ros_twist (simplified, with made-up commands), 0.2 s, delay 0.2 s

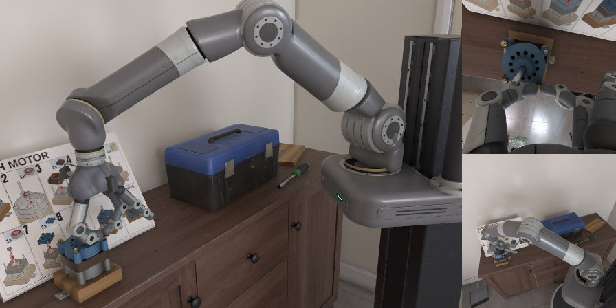R 710 109 115, 0 0 -100, -61 -79 0, 3, tips 0 -15 159, 30 120 161, 0 12 161, -30 118 163. Base. Camera 473 915 555, -7 -95 -31, -100 8 -3

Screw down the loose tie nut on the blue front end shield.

twist: {linear: {x: -0.002, y: 0.001, z: -0.001}, angular: {x: 0.00, y: 0.00, z: 0.07}}
gripper: {position: 0.007}
thumb: {thumb_x: 0.000, thumb_y: 0.000, thumb_z: 0.000}
index: {index_x: 0.000, index_y: 0.010, index_z: -0.014}
middle: {middle_x: 0.000, middle_y: 0.000, middle_z: 0.000}
ring: {ring_x: 0.000, ring_y: 0.005, ring_z: -0.003}
cmd_vel: {linear: {x: 0.000, y: 0.000}, angular: {z: 0.00}}
